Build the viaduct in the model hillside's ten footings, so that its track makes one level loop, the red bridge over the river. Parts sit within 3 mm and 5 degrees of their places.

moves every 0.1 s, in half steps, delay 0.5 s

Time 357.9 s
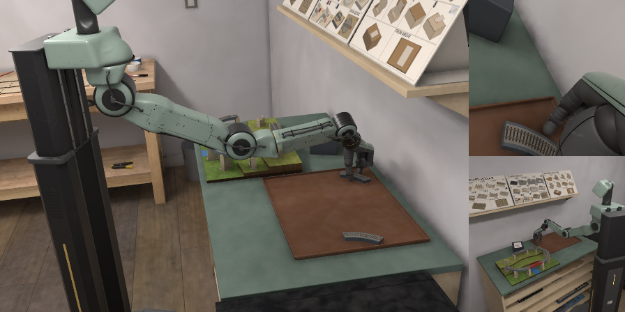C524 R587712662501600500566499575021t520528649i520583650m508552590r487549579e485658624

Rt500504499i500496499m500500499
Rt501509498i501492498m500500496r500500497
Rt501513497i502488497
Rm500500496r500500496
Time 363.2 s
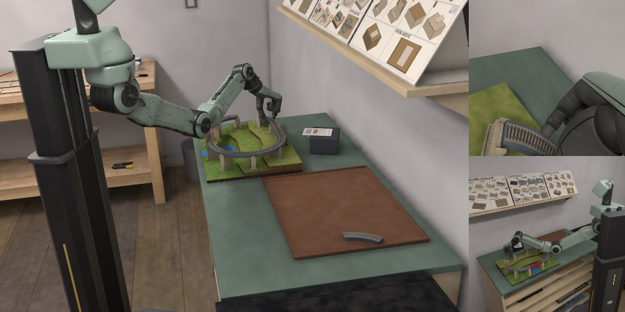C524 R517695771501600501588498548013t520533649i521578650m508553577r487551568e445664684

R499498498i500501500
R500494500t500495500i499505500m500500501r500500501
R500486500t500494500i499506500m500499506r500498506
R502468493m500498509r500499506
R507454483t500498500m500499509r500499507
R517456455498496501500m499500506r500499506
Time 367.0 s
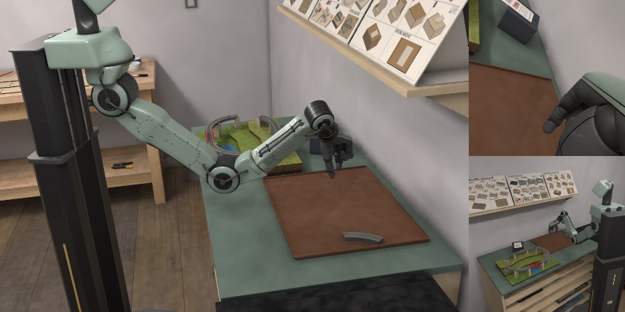C524 R563687618510599497551498586024t519526649i520586650m508552590r487548580e474675601

R515512401497492499500
R514524403499490498500
R514536410499490496500
R511552427497494497500
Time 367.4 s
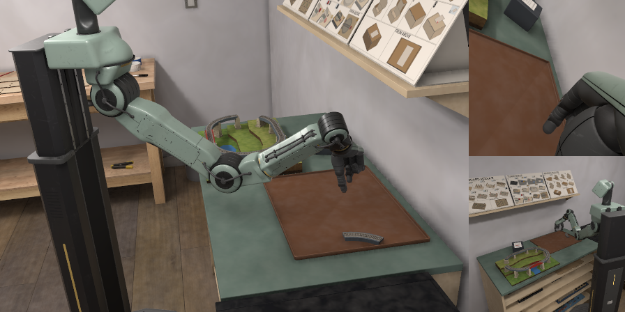C524 R567688595511599497545498590024t519526649i520586650m508552590r487548580e477667589

R508562451497496499500
R503560476
R501548491
R499528498
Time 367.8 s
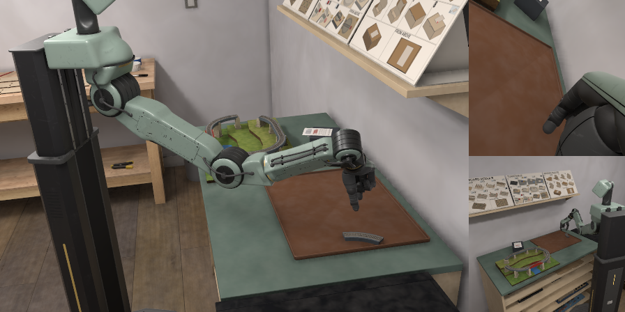C524 R571693573513599497538497593024t519526649i520586650m508552590r487548580e480656577

R500508500
hold
hold
R501512502
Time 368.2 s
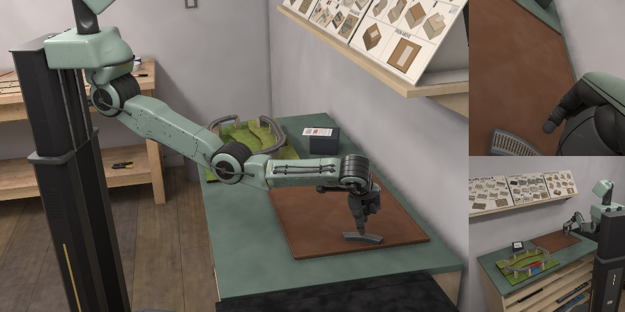C524 R572706566513599497536498593024t519526649i520586650m508552590r487548580e480653574

R501524502
R501526502
R502520499
R500510500
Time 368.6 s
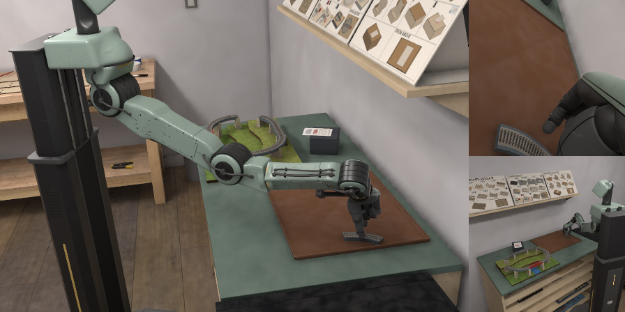C524 R572707566514599497536498593024t519526649i520586650m508552590r487548580e480653574

hold
hold
hold
Rt500504500i500495500
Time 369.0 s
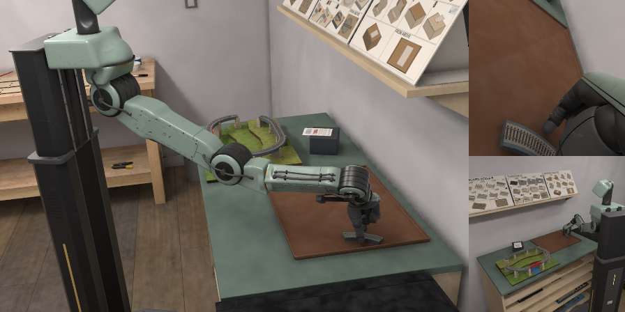C524 R572712566513599497536498593024t519526649i520586650m508552590r487548580e480653574

Rt500505500i500493500
Ri500493500
Rt501505500i501493500
Rt501505500i501493500
R500504500500500500500t501505500i501492500
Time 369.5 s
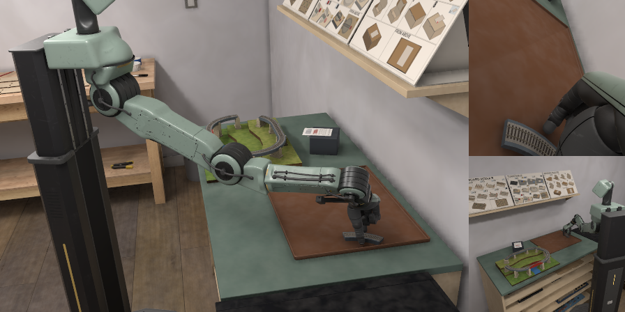C524 R572712566514599496536499593023t519526649i520586650m508552590r487548580e480653574

Rt500502500i500496499
Rt500506498i501492497m500500498r500500499
Rt501511497i502487496m500499496r500500496
R499490498t501514497i502486496
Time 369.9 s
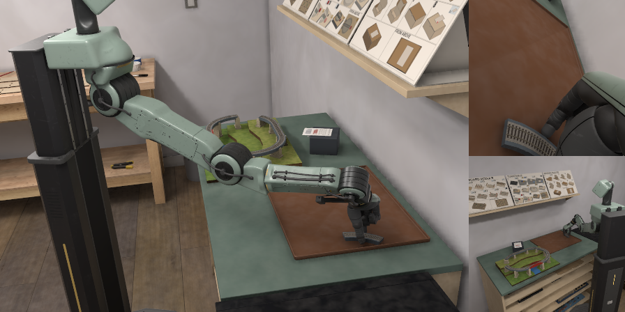C524 R572712566514599496536499593016t519530649i521578651m508552590r487548580e480653574

R500466500m500500496r500500496
R504438513t501514497m500500496r500500497
R510422532m500500496r500500497
R517426555500498500500m500500496r500500497
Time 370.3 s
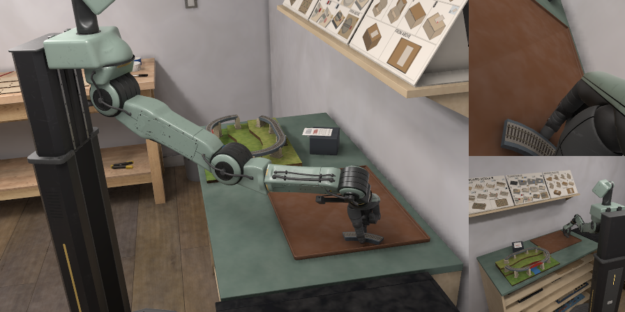C524 R572712566514599496536499593013t519531649i521576650m508552589r487548579e480654574

R524444578m500500496r500501497
R525464593
R524480597m500500497r500501497
R521490600
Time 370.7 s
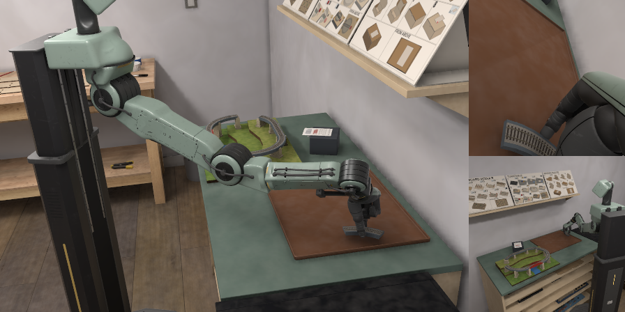C524 R572702568514599496536499593013t519532649i521575650m508552584r487548574e481653575

R519494601m500501498r500501498
R515496602500498500500
R511496603t502514496m500502498r500502499
R508498605
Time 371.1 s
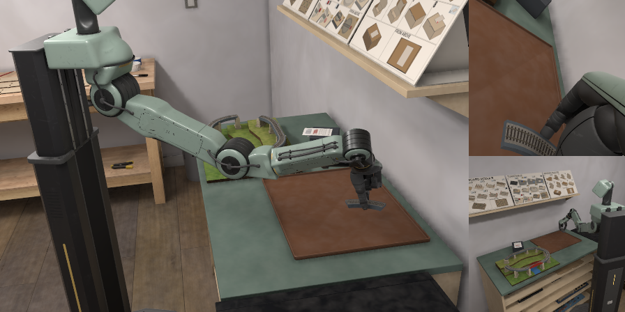C524 R577691586514599496535499594013t519532649i521575650m508552579r487549571e484653585

R505498603
R503498602
R499498605502498499500
R495496604
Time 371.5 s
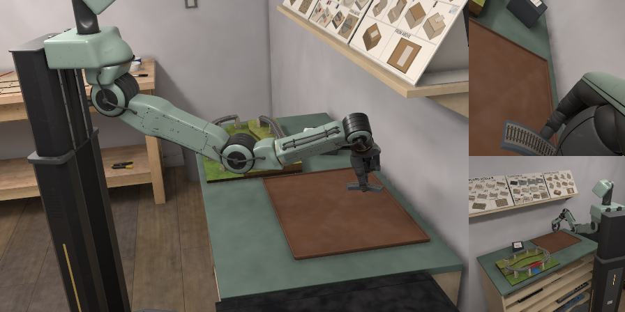C524 R581690609513599496535499594013t519532649i521575650m508553577r487550568e486655597

R492496603
R488496602
R484498603
R482498602
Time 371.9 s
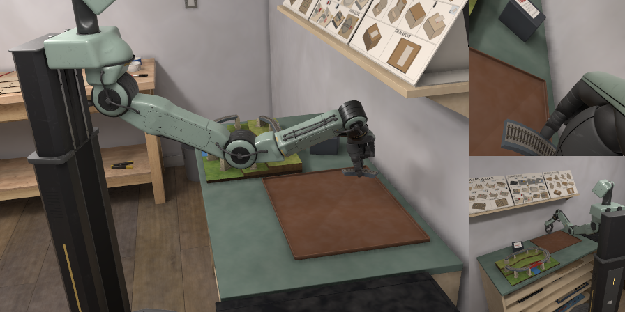C524 R582689632513599496534499594014t519532648i521575650m508554576r487552568e487657610

R480498603500498500500
R477496601
R473496601501498497500
R470498597
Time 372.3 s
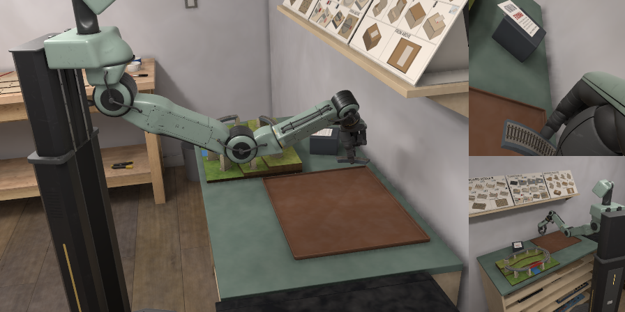C524 R580689655513599496534499594014t519532648i521575650m508554576r487552568e485659622

R468498598
R465496597
R461496596
R456498595500498500500
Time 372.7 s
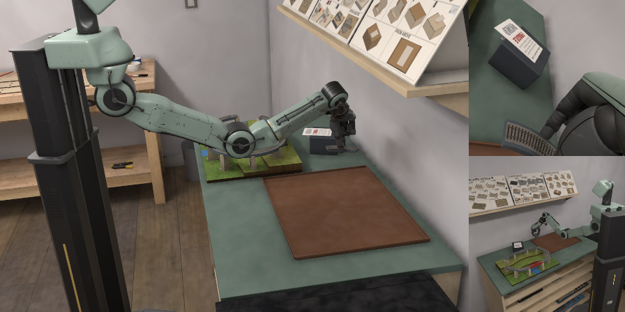C524 R575688678513599496533499594013t519532648i521575650m508554576r487552568e483660634

R454498594
R453496592
R451496591502498499500
R446496588
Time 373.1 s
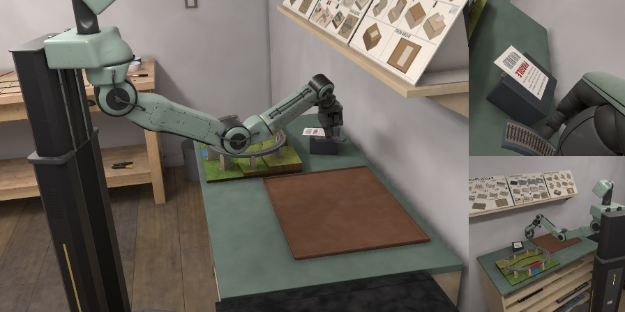C524 R568688700514599497533499595013t519532648i521575650m508554576r487552568e478661645

R443498587
R441498586
R438498584
R438498582
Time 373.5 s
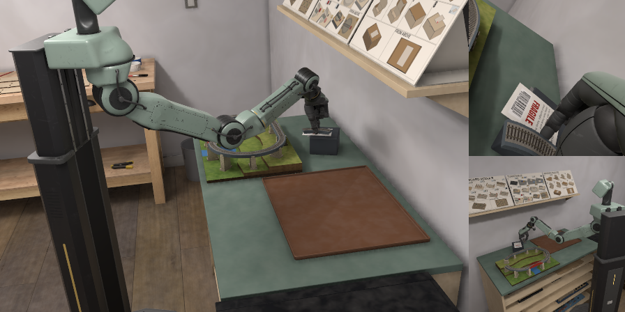C524 R557687722514599496532499595013t519532648i521575650m508554576r487552568e473661656

R435498579
R432496578500498500500
R430496577
R427496575
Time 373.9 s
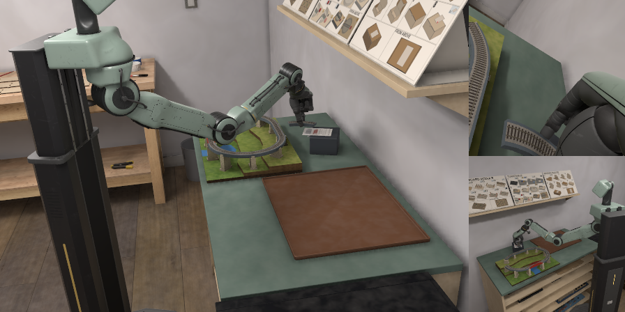C524 R544687741514599497531498595013t519532648i521575650m508554576r487552568e466661666

R424496572502498499500
R423498568
R422500566
R424502564
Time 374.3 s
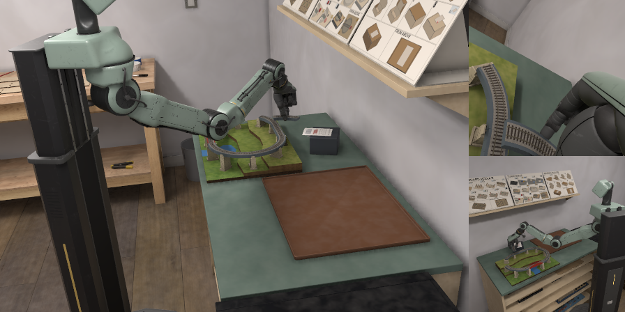C524 R530686759514599497530499595013t519532648i521575650m508554576r487552568e459660676

R427504556
R440512544
R455520531501498502500
R474518517
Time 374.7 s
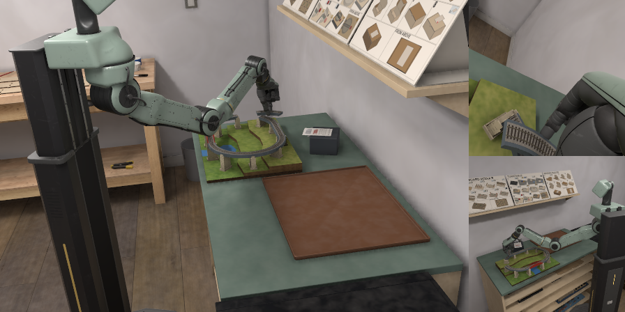C524 R513686775514599497530498595013t519532648i521575650m508554576r487552568e450660684

R489508505
R498502501
hold
hold
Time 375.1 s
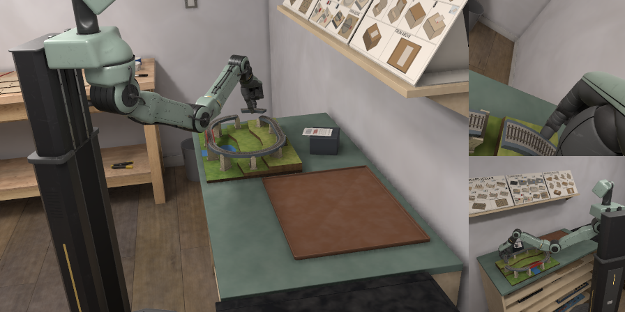C524 R498688787514599497529498596013t519532648i521575650m508554576r487552568e443660689

R502512499502504499500
R502524499
R499524498
R499516498500502500500
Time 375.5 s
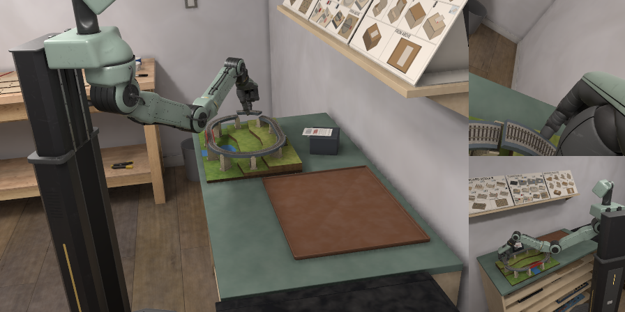C524 R495690788514599498529498596013t519532648i521575650m508554576r487552568e442660689

hold
R500500500
hold
hold
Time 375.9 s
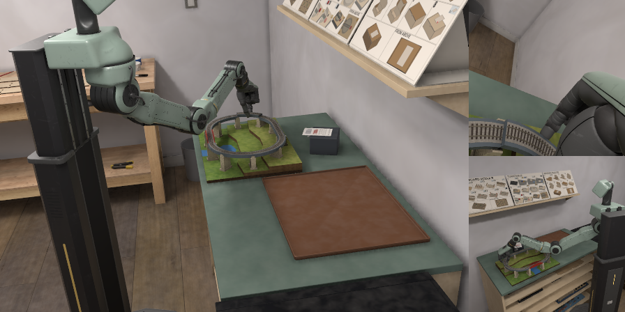C524 R495694788514599498531498595013t519532648i521575650m508554576r487552568e441662688

R500502500t501507499i501493498
Rt499500500i500499500
Rt500499500i500501500
hold
Rt500499500i500501500
R500498500i500501500
R500492500t500495500i499505500m500500501r500500501
R499486498t501492500i499510499m500500502r500498505
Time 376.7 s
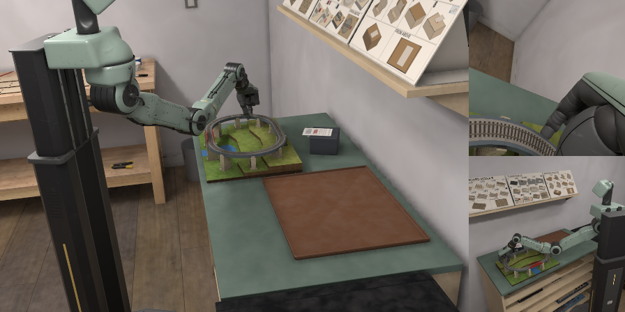C524 R495695788514599498531498595016t519530649i521577651m508554576r487552568e441662688

R495474491t501490500i499512499m500498508r500497508
R490460482t501489500i500512499m500500507r500497508
R480450462i500509500m500500507r500499506
R468446443m500500507r500500504
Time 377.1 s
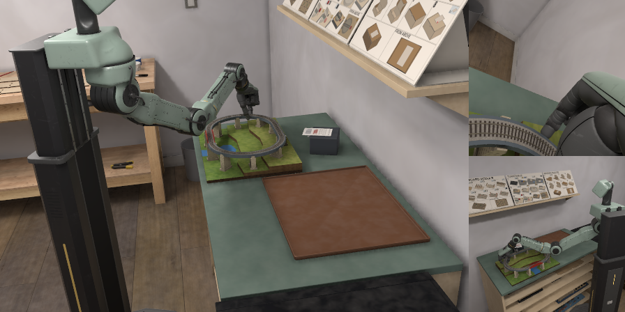C524 R495694788514599498531498595018t519529649i520579651m508554576r487552568e441662688

R463444434t500499500
R463442434t500501500
R466448439r500500501
R470454444
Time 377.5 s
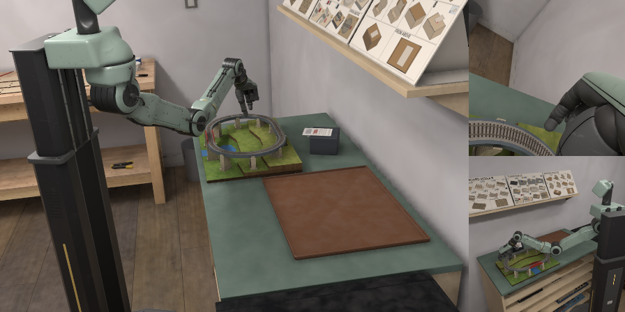C524 R493686784514599499531497595038t520516649i520593650m508553584r487548577e440665687

R476464455
R481472466
R488484483
R496496495
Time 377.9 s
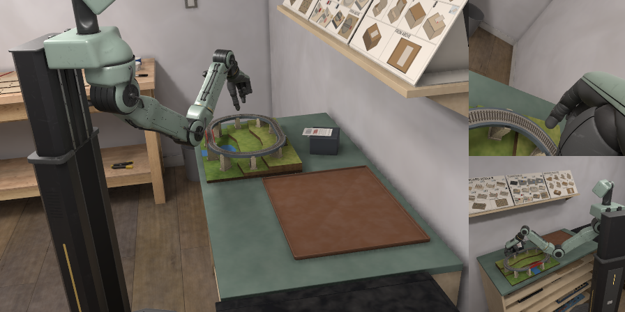C524 R485674769515599499531496595039t520516649i520595650m508553589r487549579e438672682

hold
hold
hold
hold
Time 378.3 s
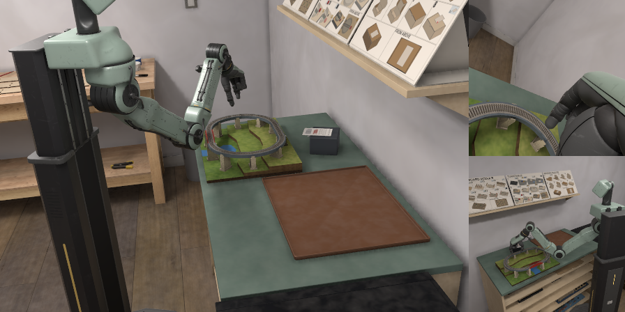C524 R481667762514599499531497595039t520516649i520595650m508553589r487549580e437673681

hold
hold
hold
hold
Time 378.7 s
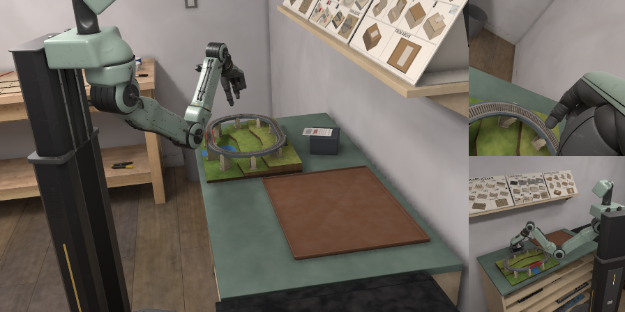C524 R481667762514599498531497595039t520516649i520595650m508553589r487549580e437673682

hold
hold
hold
hold
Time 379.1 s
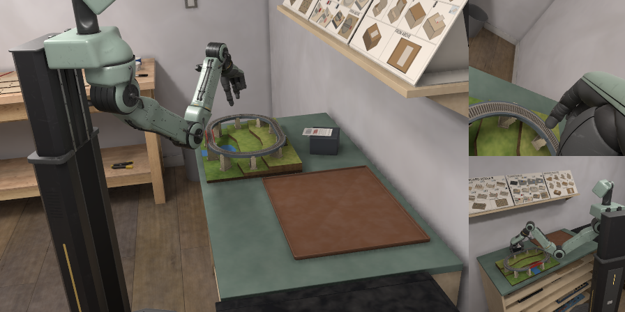C524 R481668762514599498531498595039t520516649i520595650m508553589r487549580e437673682

hold
hold
hold
hold
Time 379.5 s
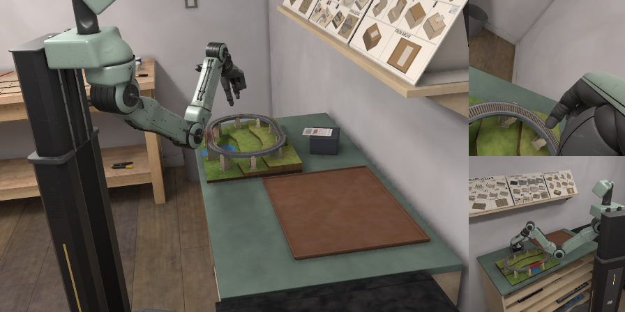C524 R481668762514599498531498595039t520516649i520595650m508553589r487549580e437673682

done
